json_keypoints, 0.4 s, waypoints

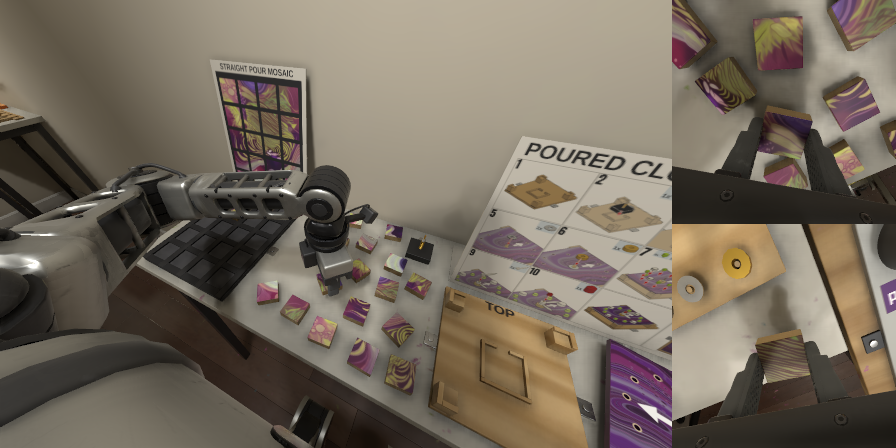R 235 -643 52, 0 0 -100, -23 -97 0, 41. L 331 151 44, 0 0 -100, -71 -70 0, 41. Base. Head 25 44. Camera 114 34 433, 65 30 -69, 42 -91 0
{"right": {"points": [234.8, -643.6, 172.5, 242.4, -613.9, 52.5, 228.4, -673.0, 52.4]}, "left": {"points": [330.9, 150.9, 164.3, 309.4, 129.6, 44.3, 352.6, 172.3, 44.3]}, "base": [0.0, 0.0, 0.000], "head": [0.436, 0.767]}

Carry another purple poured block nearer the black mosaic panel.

{"right": {"points": [270.2, -528.2, 182.5, 272.7, -502.8, 62.5, 267.0, -553.4, 62.5]}, "left": {"points": [359.2, 208.4, 184.3, 353.1, 200.2, 64.3, 365.8, 216.5, 64.3]}, "base": [0.0, 0.1, 0.000], "head": [0.434, 0.767]}
